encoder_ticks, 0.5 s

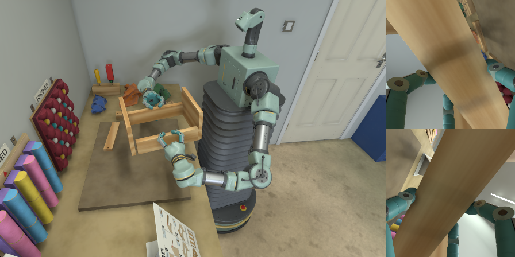R joints 70 46 -93 93 -14 53 54, 482 -42 239, -5 100 -2, 1 2 100, 61, tips 0 -61 145, 20 18 143, -21 18 143. L joints 30 49 -27 90 -65 85 76, 472 182 242, 2 -100 -4, -1 4 -100, 61, tips 0 62 145, 21 -17 144, -21 -16 143. Torso joints 426. Base. Camera 650 919 900, -29 -72 -63, -94 32 6
2840,2576,991,3110,1884,2651,2665,61,0,-61,145,20,18,143,-21,18,143,2394,2600,1738,3077,1307,3010,2917,61,0,62,145,21,-17,144,-21,-16,143,426,0,0,2048

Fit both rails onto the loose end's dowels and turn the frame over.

2748,2659,1099,3173,1821,2618,2357,46,0,-14,136,23,-10,137,-21,-8,137,2414,2529,1738,3080,1237,3021,2591,46,0,16,136,23,10,138,-21,9,137,426,0,0,2048
